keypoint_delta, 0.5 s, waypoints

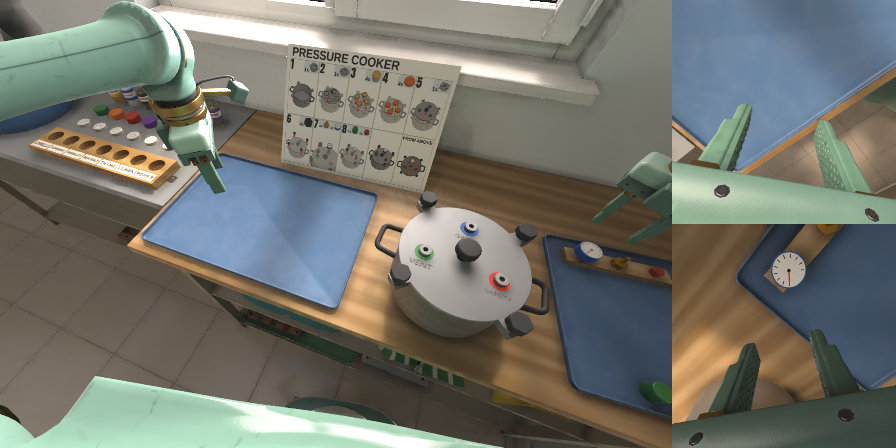R 496 379 268, -2 100 0, 62 1 -78, 45. L -222 343 362, 1 100 1, 31 1 -95, 56. Base. Head 8 54. Camera 1316, 0 81 59, 100 0 0

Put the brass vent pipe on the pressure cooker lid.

R589536497479500436525499566 L500500500 B500500500
